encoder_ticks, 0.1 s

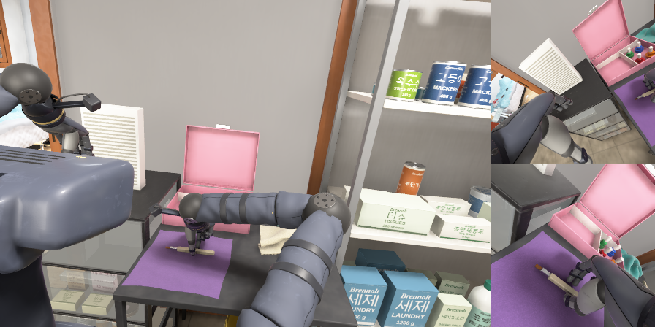R joints 119 37 -114 113 72 -69 85, 548 -129 18, 0 0 -100, 100 -9 0, 21, tips 15 28 124, 24 65 125, 7 65 125, -10 41 65, -22 39 60. L joints 134 38 -86 96 97 -98 59, 483 147 287, 0 0 -100, -100 0 0, 96, tips 15 12 123, 21 -106 124, 4 -106 125, -13 -107 122, -28 -104 102. Torso joints 452. Base. Camera -154 -187 545, 94 -10 -33, -7 -99 9
3407,2468,746,3330,2862,1258,3019,21,15,28,124,24,65,125,7,65,125,-10,41,65,-22,39,60,3576,2484,1067,3146,3148,938,2717,96,15,12,123,21,-106,124,4,-106,125,-13,-107,122,-28,-104,102,452,0,0,2048

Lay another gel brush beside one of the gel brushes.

3425,2472,762,3323,2890,1243,2997,24,15,27,124,24,66,125,7,66,125,-10,41,66,-21,39,60,3576,2484,1067,3146,3149,938,2718,96,15,12,123,21,-106,124,4,-106,125,-13,-107,122,-28,-104,102,452,0,0,2048
